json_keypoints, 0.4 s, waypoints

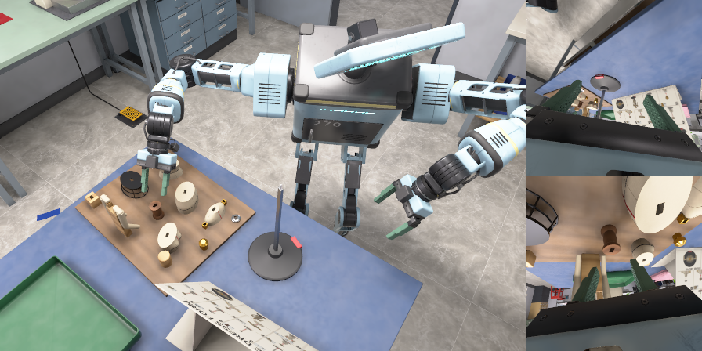R 412 -582 122, 63 -7 -77, 12 99 0, 56. L 489 110 201, 13 -55 -82, 98 21 1, 110. Base. Camera 1129 -148 1092, -64 -8 -76, -12 99 0
{"right": {"points": [336.7, -573.7, 215.1, 408.1, -619.9, 122.2, 416.9, -544.7, 122.5]}, "left": {"points": [474.0, 176.4, 300.0, 552.6, 123.8, 201.6, 425.5, 96.5, 200.6]}, "base": [0.0, 0.0, 0.000]}

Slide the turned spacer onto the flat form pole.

{"right": {"points": [357.0, -576.3, 150.4, 429.4, -622.1, 58.2, 437.5, -546.8, 58.3]}, "left": {"points": [474.1, 176.4, 300.0, 552.7, 123.8, 201.6, 425.6, 96.4, 200.6]}}
